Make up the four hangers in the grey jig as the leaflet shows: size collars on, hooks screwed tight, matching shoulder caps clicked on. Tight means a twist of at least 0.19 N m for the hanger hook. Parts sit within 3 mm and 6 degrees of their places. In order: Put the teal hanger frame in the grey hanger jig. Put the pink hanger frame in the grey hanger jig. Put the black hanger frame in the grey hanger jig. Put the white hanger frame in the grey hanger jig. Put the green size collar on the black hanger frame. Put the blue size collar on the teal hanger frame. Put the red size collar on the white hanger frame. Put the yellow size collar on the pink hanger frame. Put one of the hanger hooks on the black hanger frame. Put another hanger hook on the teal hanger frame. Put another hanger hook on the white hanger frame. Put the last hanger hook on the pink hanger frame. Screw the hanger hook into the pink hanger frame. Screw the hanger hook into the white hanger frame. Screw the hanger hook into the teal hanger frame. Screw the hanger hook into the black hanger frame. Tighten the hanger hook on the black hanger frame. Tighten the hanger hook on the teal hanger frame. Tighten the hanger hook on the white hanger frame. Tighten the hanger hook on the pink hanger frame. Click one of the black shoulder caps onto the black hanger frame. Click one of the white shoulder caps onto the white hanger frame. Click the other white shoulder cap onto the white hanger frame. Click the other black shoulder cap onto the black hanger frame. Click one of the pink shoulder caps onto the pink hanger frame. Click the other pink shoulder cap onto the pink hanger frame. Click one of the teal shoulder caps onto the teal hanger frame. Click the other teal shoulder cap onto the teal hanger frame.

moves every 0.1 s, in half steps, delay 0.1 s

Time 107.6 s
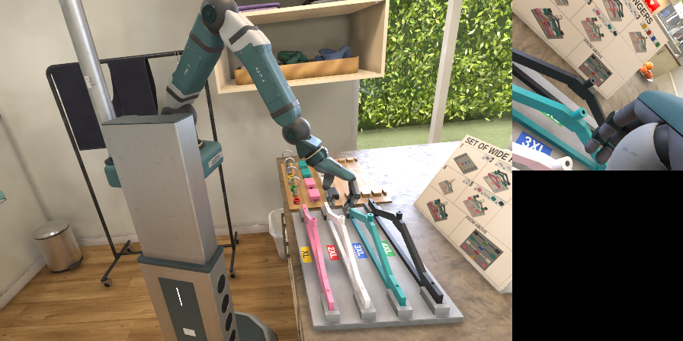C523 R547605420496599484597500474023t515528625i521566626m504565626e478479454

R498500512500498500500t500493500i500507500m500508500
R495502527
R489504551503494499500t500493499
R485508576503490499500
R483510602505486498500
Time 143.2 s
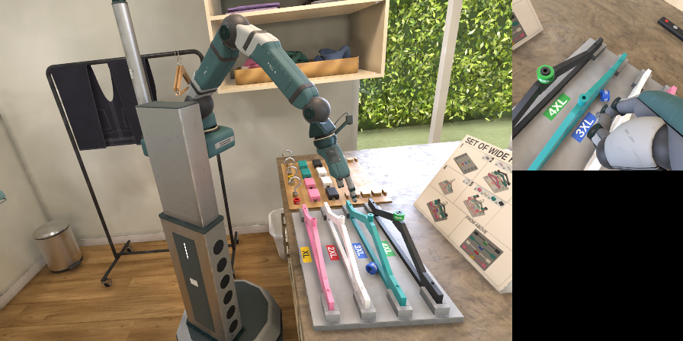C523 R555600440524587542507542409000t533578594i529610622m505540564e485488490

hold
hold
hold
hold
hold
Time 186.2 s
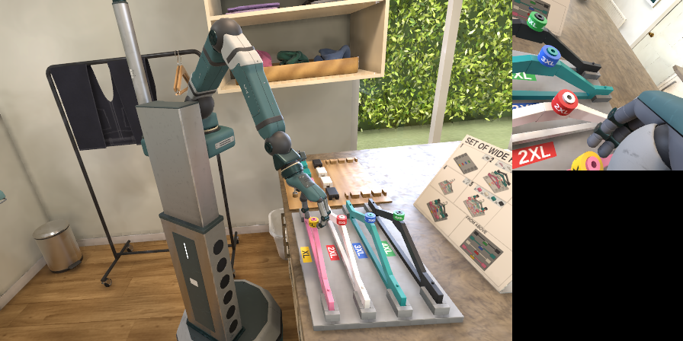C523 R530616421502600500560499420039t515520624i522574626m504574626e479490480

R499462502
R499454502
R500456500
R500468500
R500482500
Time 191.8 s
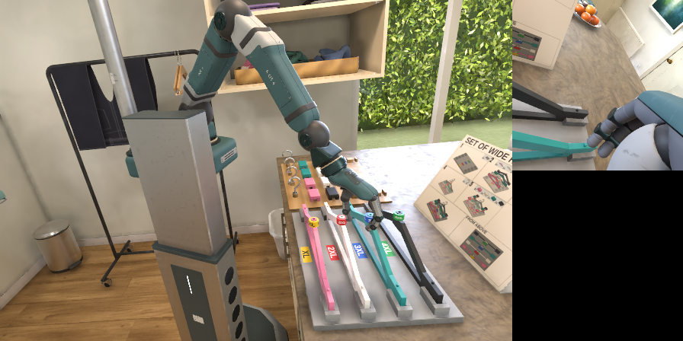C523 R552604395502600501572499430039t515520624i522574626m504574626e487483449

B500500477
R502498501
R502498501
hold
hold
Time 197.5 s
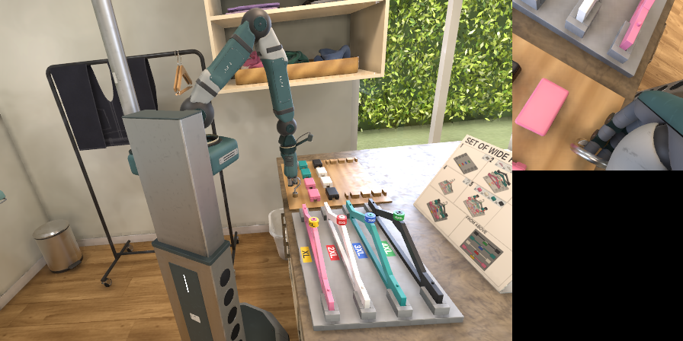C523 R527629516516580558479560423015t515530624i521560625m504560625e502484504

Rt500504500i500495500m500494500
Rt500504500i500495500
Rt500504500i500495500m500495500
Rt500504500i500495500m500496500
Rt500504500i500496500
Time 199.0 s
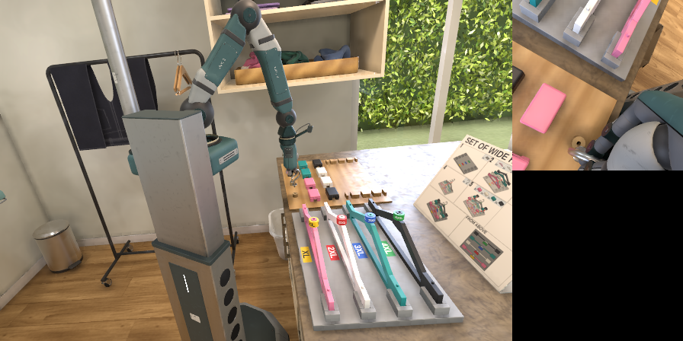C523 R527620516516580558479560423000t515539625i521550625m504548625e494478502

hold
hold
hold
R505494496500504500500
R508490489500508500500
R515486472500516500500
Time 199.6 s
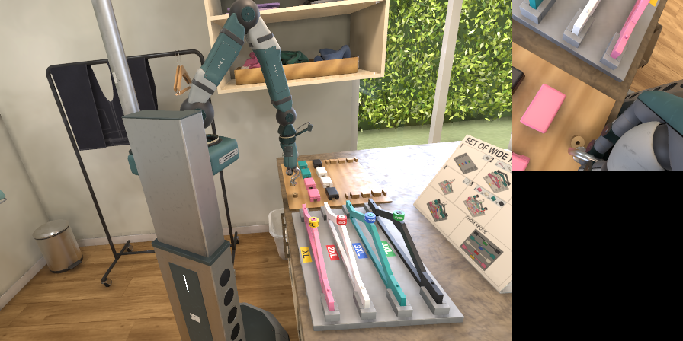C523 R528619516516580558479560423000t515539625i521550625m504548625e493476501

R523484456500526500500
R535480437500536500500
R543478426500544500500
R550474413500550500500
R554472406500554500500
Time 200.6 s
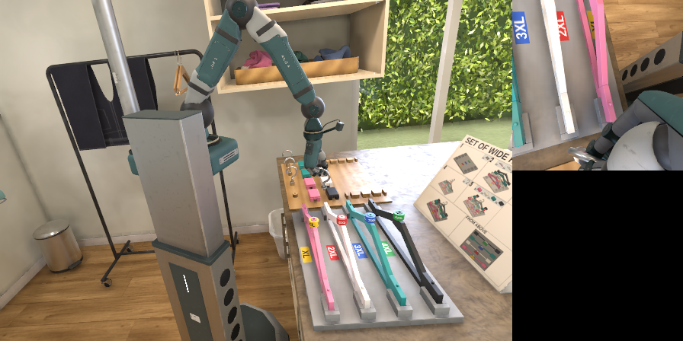C523 R551607477551580532432560457000t515539625i521550625m504548625e492475482

R566470390500550500500
R568470391500548500500
R568468391499548497500
R568468391499546497500
R567470393498544499500
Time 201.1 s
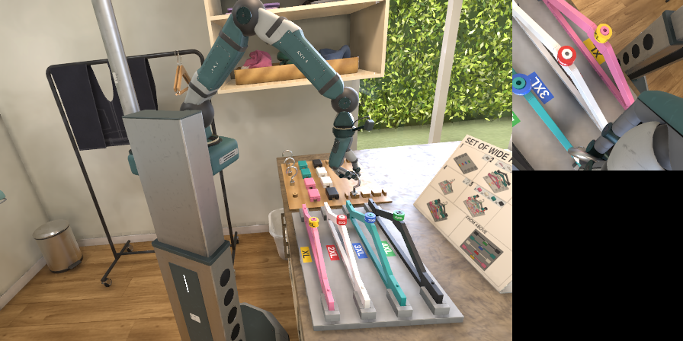C523 R569599448559580507420560491000t515539625i521550625m504548625e497481471

R563472402500540500500
R557476412500534500500
R546490429499526497500
R532508447499520497500
R518518471499512497500
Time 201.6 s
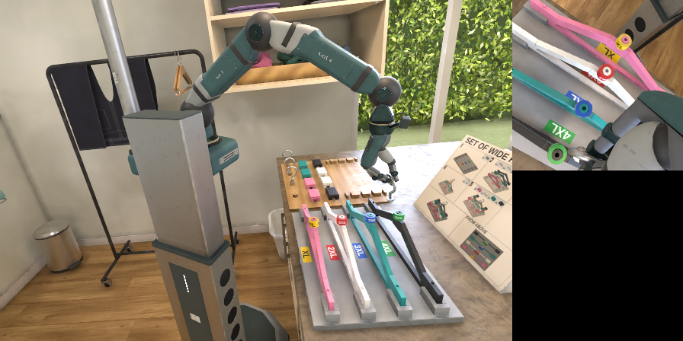C523 R584592423558580488421559517000t515539625i521550625m504548625e506492461

R508518489
R501512498
hold
hold
R500500500500500500500
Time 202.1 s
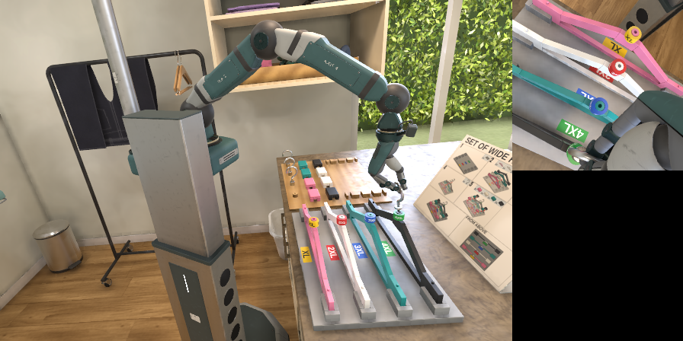C523 R587596419558580484423560521000t515539625i521550625m504548625e508497458

hold
hold
R504502502
R504504502
R504506502
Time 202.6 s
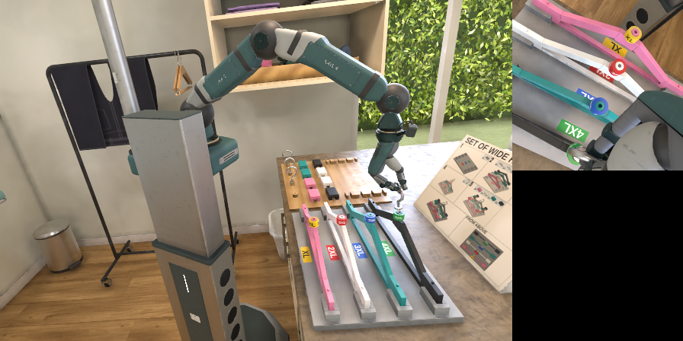C523 R587596419558580484423560521000t515539625i521550625m504548625e508497458

R502508501
R504508500
R506508501i500498499
R509506500500498500500
R511504501
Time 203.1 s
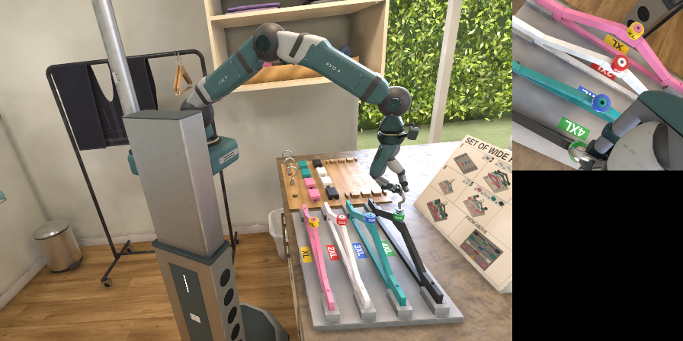C523 R588598419558580484423560521000t515539625i521550625m504548625e509499458

R509504500
R506504501
hold
hold
hold
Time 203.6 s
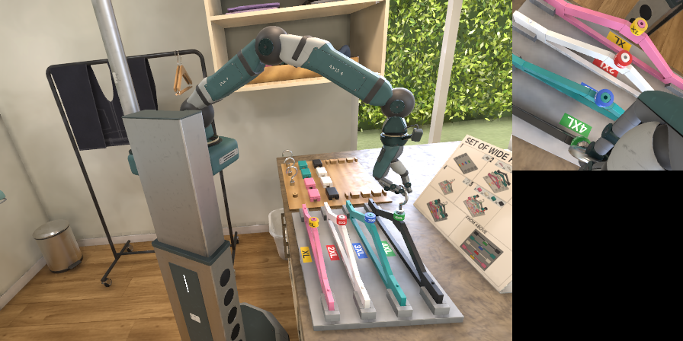C523 R590599419558580485423560520000t514536625i521548625m504548625e511501458

Rt500503499
Rt500501500i500501500
Rt500498500i500502501m500502500
Rt500496500i500505501m500505500
Rt501491499i500515502m500513500
Rt501483499i500525500m500519500
Rt501489499i500519499m500517500
Rt500494500
Ri500502500
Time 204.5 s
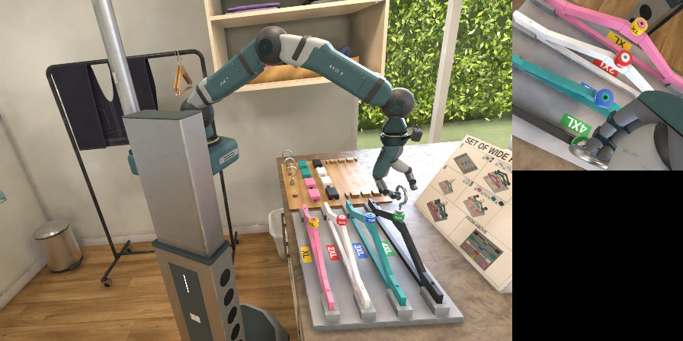C523 R590599419558580485423560520031t515522624i521570625m504568625e511501458

Rt500501500
R497496501
R493488501
R490472502
R495456502
R489454517500496500500
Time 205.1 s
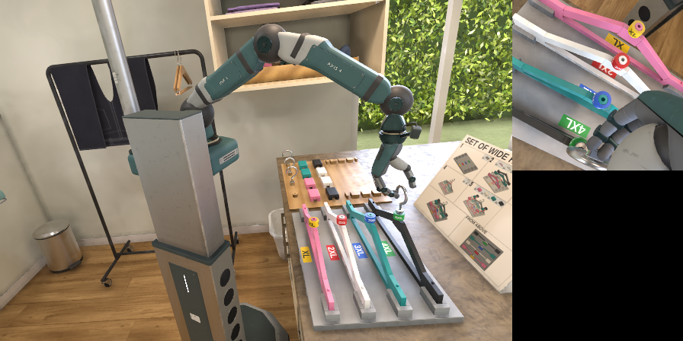C523 R589597419558580485423560520032t515523624i521570626m504570625e509498459

R478468543500488500500
R463488575500480500500
R452506601500474500500
R443518613500470500500
R442522614501468503500
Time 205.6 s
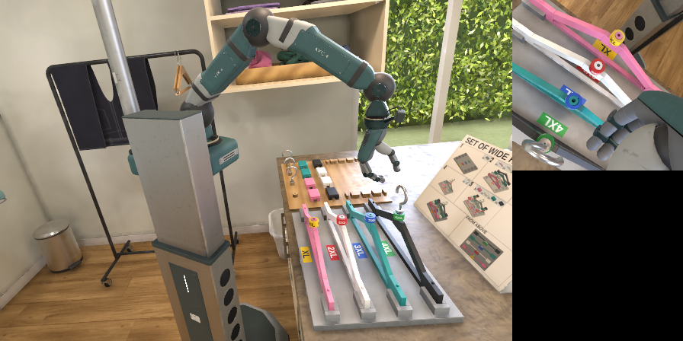C523 R582591433560579492421561510032t515523624i521570626m504570625e502487466

R441522613501466503500
R443522613501464503500
R443522613500462500500
R442522614500460500500
R442522614499458502500
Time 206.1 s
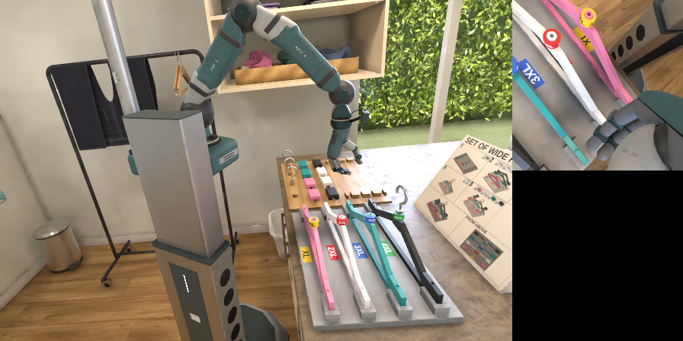C523 R567596464560580510422561486032t515523624i521570626m504570625e494477478

R444522615501458503500
R445522614499456502500
R445522614500454500500
R443522613500454500500
R445522614500452500500
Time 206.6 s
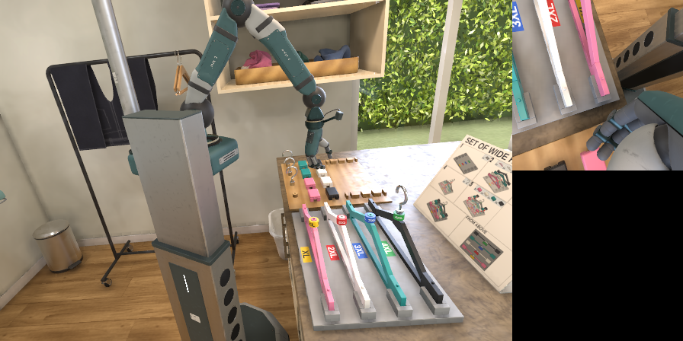C523 R552602494551580532433560457032t515523624i521570626m504570625e489473490

R448522613500450500500
R448522613500448500500
R447522614499448502500
R447522614499448502500
R454526605500452500500
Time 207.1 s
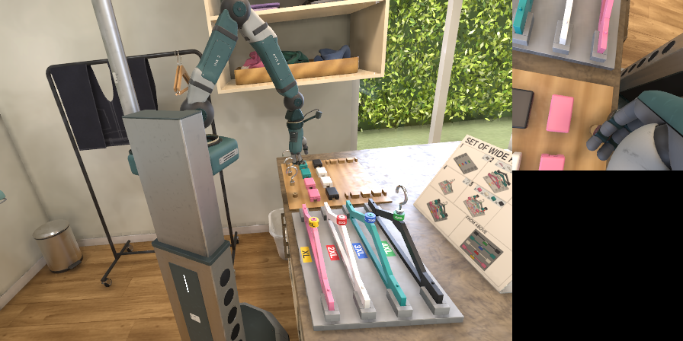C523 R537608524532580551457560433032t515523624i521570626m504570625e486473503

R464534583500462500500
R476538555500474500500
R490534528
R497524510500496500500
hold
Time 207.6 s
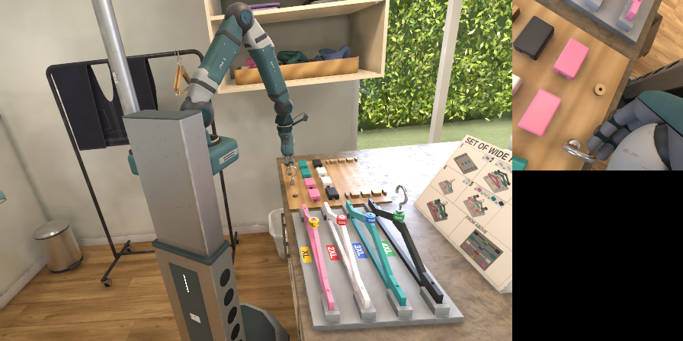C523 R527616543516580558478560423032t515523624i521570626m504570625e489478515

R500504500
hold
hold
hold
hold
R500508500
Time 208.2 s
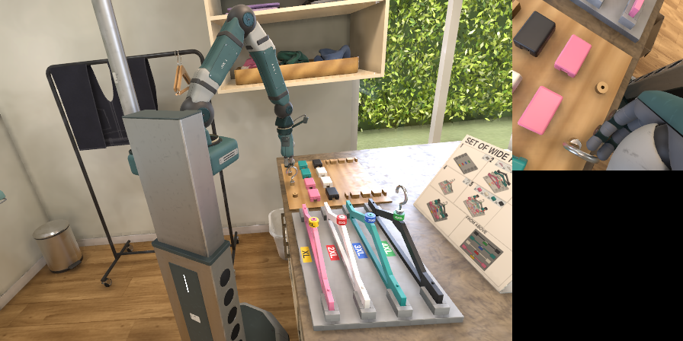C523 R527618543516580558478560423032t515523624i521570626m504570625e490479516

R501518498500498500500
R498530499
R498538499
R498540499
R499536502
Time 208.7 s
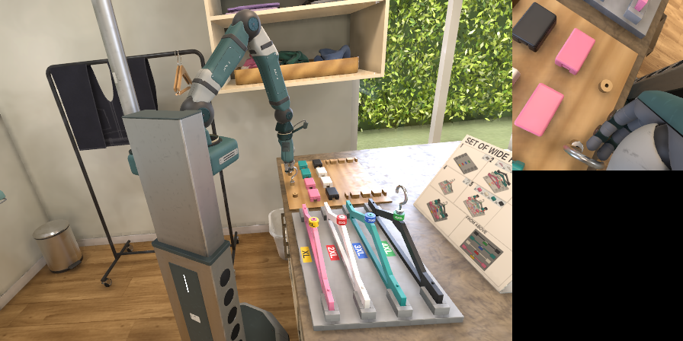C523 R527625543515580558479560423032t515523624i521570626m504570625e493482518

R502524505
R502512510
R501504507501498498500
R500500504
R500498500500500500500
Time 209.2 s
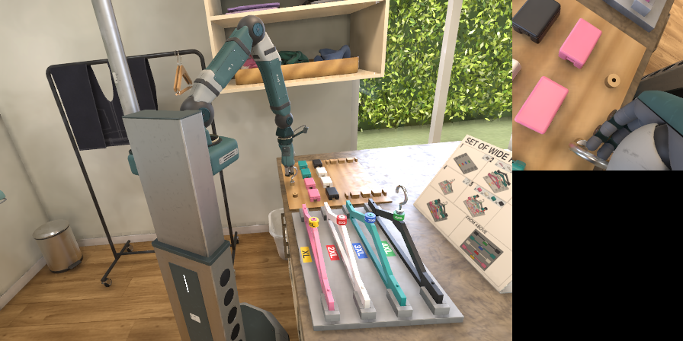C523 R527629544515580558480560423032t515523624i521570626m504570625e497487521

hold
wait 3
Rt500505500i500494500m500495500
hold
Rt500505500i500493500
Rt500504500i500493500m500495500
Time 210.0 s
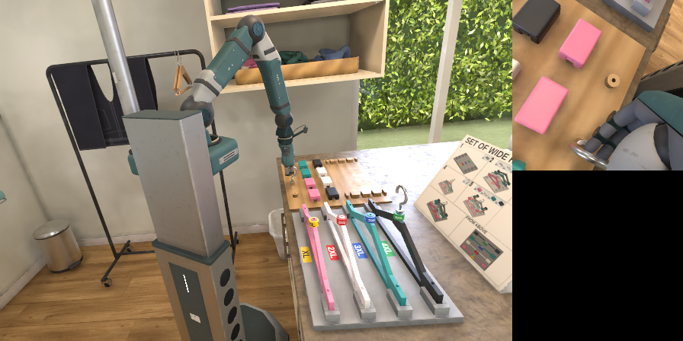C523 R527629544515580558480560423025t515526624i521566626m504567625e496486521

Rt500504500i500494500m500495500
Rt500504500i500493499m500495500
Rt500504500i500493499m500495500
Rt500504500i500494500m500495500
Rt500504500i500495500m500495500
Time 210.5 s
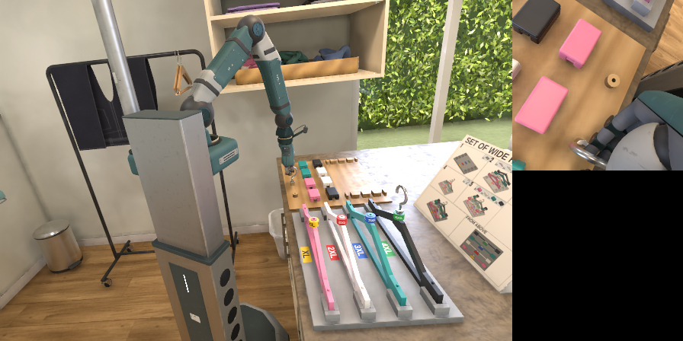C523 R527629544515580558480560423011t516532624i521556625m504560625e496486521

Rt500504500i500496500m500495500
Rt499505500m500495500
Rt499505500m500495500
R500498500t500505500
R500492500m500499500
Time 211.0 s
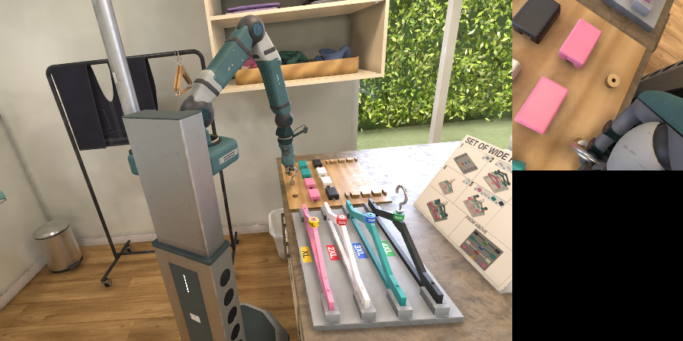C523 R527629544515580558480560423000t515538625i521551626m504552626e496486521

R500484500t500502499i500497499
R500478500m500499499
R500472500t500503499i500495499m500497499
R500466500
R500468500m500499500
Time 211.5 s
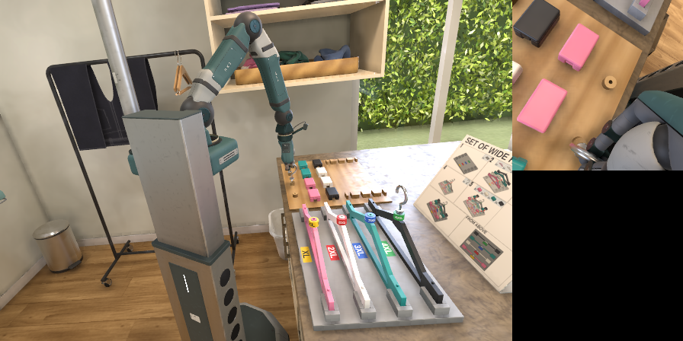C523 R527624545515580558480560423000t515539624i521551626m504551625e494483520

R500476500
R500486500
R500492500
hold
hold
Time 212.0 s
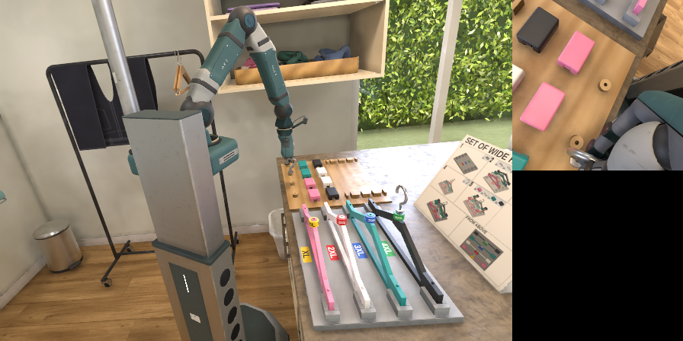C523 R527619544515580558480560423000t515539625i521550626m504550625e490480517

hold
R503496495500502500500
R504492484500506500500
R509488466500514500500t501504499
R513484448500520500500
R519482429500530500500
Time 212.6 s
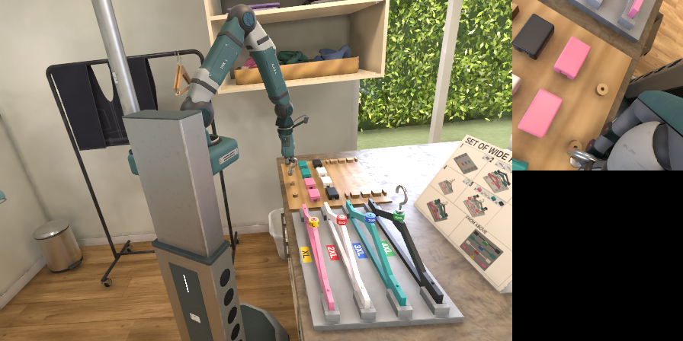C523 R528617541518580557476560424000t515539625i521550626m504550625e490478515

R524480411500538500500
R528478395500544500500
R532474383500548500500
R533472380500552500500
R534472378500554500500
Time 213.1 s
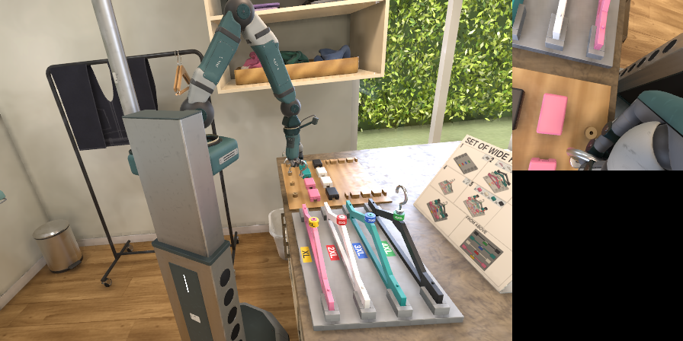C523 R536612517536580548452560436000t515539625i521550626m504550625e489474501

R534474378500552500500
R535474376500552500500
R537474377500550500500
R538472375500550500500
R538472375500548500500
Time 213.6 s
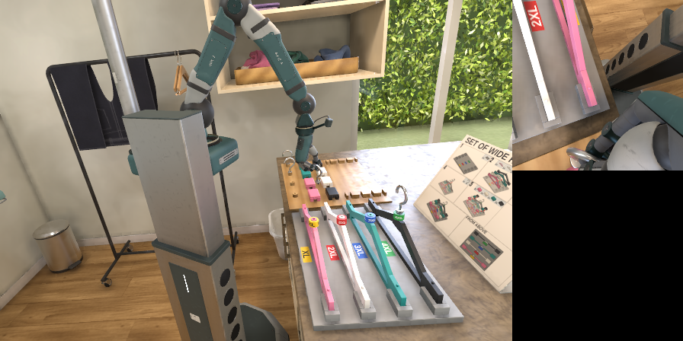C523 R545605485554580527429560464000t515539625i521550626m504550625e487472486

R537472377500546500500
R537474377500544500500
R540474376500542500500
R540472376500540500500
R539472378500538500500
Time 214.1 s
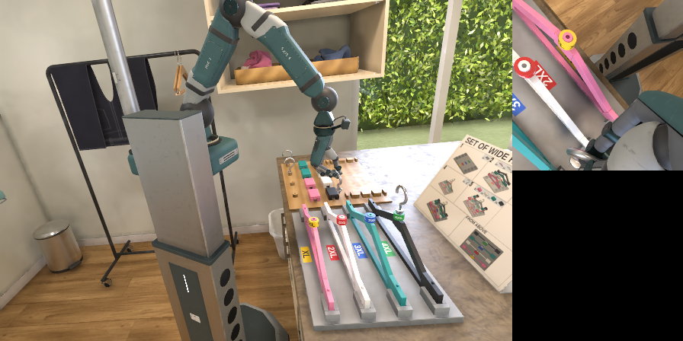C523 R555598452560580504420560495000t515539625i521550626m504550625e489474474

R536476388498534499500
R532480399499530497500
R527494419498524499500
R520508440498518499500
R512518468
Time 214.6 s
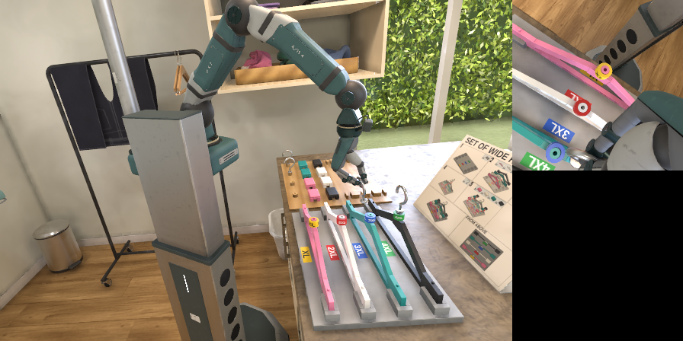C523 R564593422558580486422560519000t515540625i521550626m504550625e495482461

R504518488
R501512498
hold
R500502500
hold
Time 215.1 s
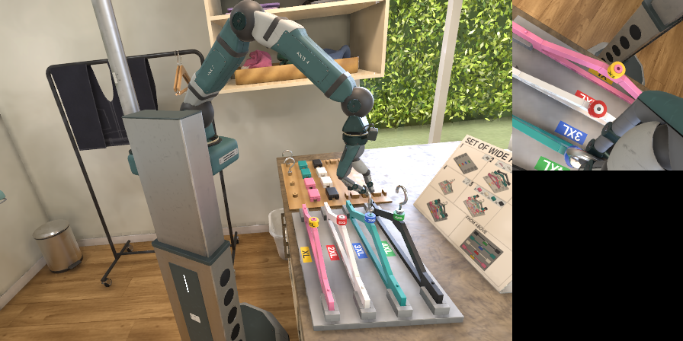C523 R566596419558580485423560520000t515540625i521550626m504550625e496484460

hold
hold
R498502499500500500500
R498506499
R500508500
R502508501
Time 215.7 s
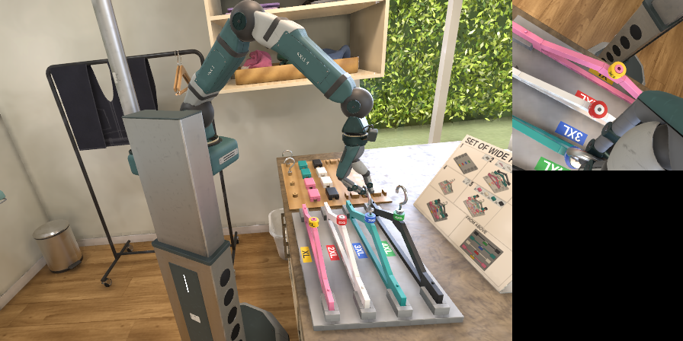C523 R565597419558580485423560520000t515540625i521550626m504550625e496484459

R506506501
R511504501500498500500
R512504502m500499500
R512504502
R512502499
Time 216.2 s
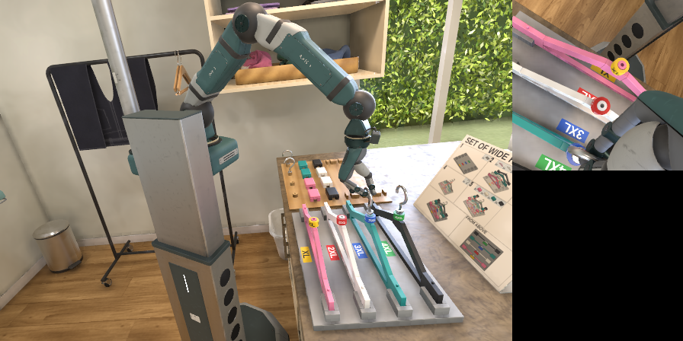C523 R567598420558580485423560520000t515540625i521550626m504550625e498486459

R512502499500498500500
R509502500
R508502502
hold
R502500501
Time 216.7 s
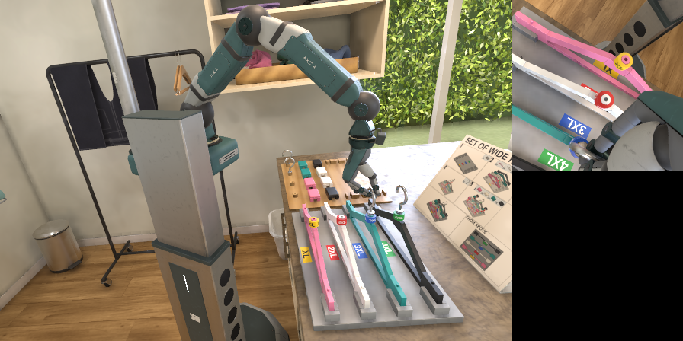C523 R570599420558580486422560519000t515540625i521550626m504549625e500487459

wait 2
Rt500502500i500498500
Rt499500500i500499500
Rt500498500i500502500m500502500
Rt500496499i500505500m500505500
Rt500490499i501513500m500515501
Rt500484500i500519500m500518500
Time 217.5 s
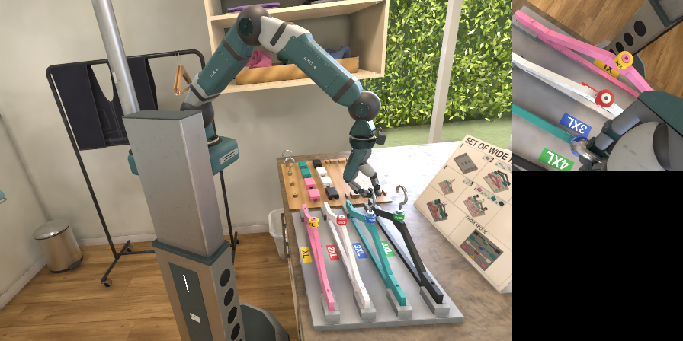C523 R570599420558580486422560519000t515537624i521552625m504552625e500487459

Rt500488500m500516500
hold
hold
hold
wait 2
R496496498
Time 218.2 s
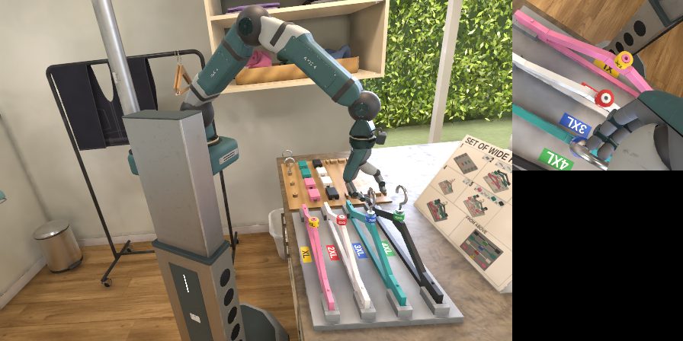C523 R570599420558580486422560519032t515523624i521570625m504571625e500487459

R493486501
R492472503
R496454503
R494454520500496500500
R487468552500490500500
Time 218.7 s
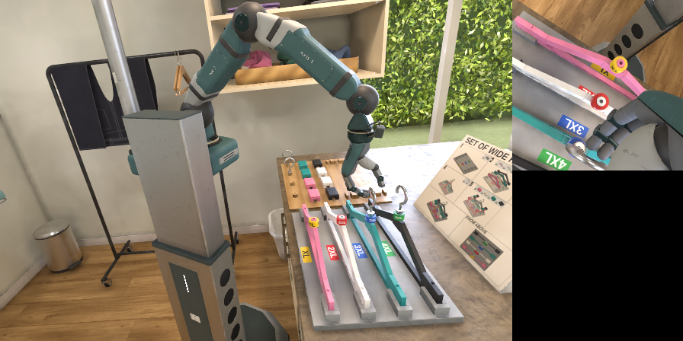C523 R569594420559580486422560519032t515523624i521570625m504571625e497484460

R475490586500482500500
R468506612500474500500
R466516625500470500500
R466520626501470503500
R465522624501468503500
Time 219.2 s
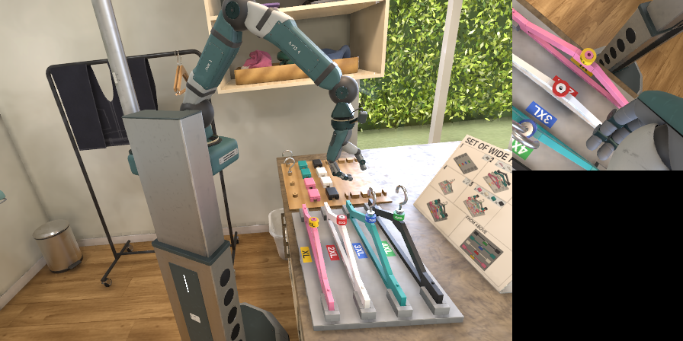C523 R563591443561579496421561505032t515523624i521570625m504571625e490476471

R466520625500466500500
R466520626500462500500
R465520628500462500500
R467520627499460502500
R468520626499458502500
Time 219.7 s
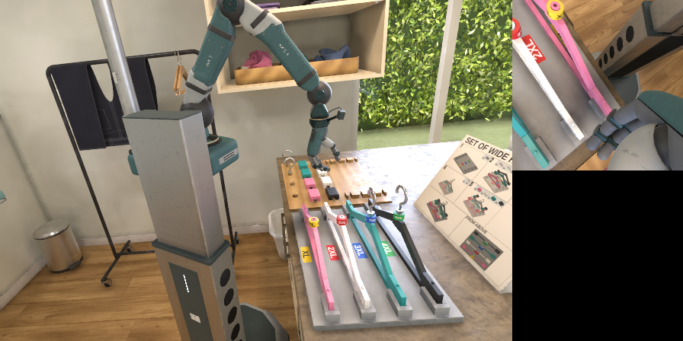C523 R553597476559580514423561481032t515523624i521570625m504571625e486471484

R468520626500458500500
R468520626500456500500
R468520626500456500500
R468520626500456500500
R470520626500456500500
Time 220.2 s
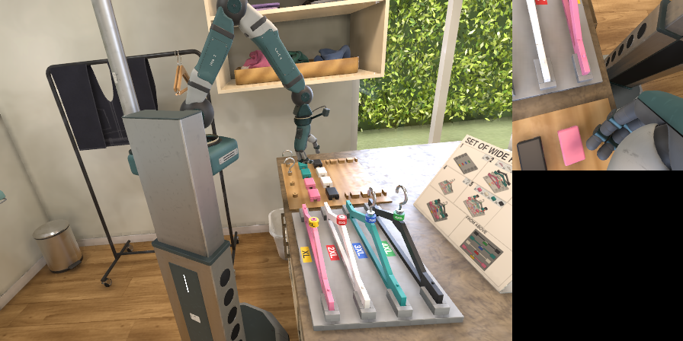C523 R544602509549580535435560454032t515523624i521570625m504571625e485471497

R469520628500456500500
R469520628500456500500
R469520628500456500500
R472520627500458500500
R471520629500460500500
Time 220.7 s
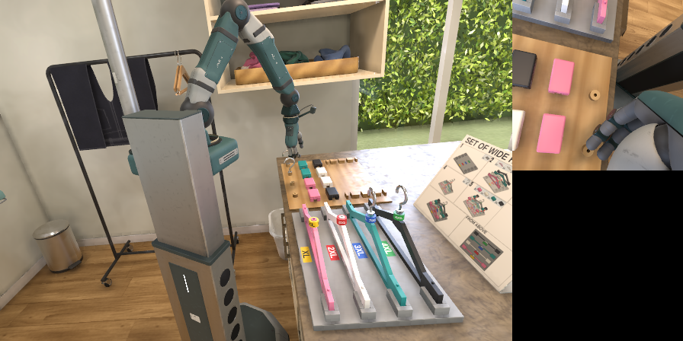C523 R535607542532580551457560433032t515523624i521570625m504571625e485475512

R473526617500464500500
R478534599501470498500
R487536568501480498500
R493532535
R499524511
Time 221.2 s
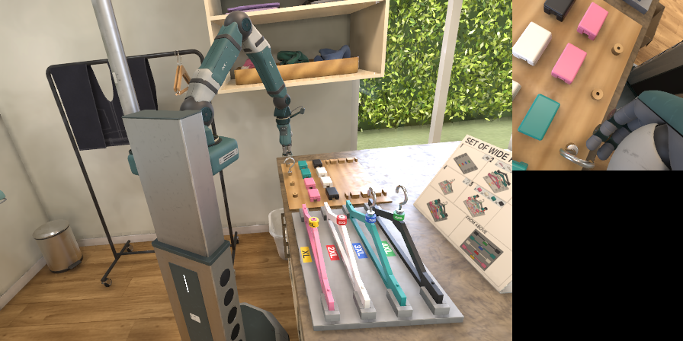C523 R528614570517580558478560423032t515523624i521570625m504571625e486482528

R501512503
R502504501
hold
hold
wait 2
R500508500500498500500
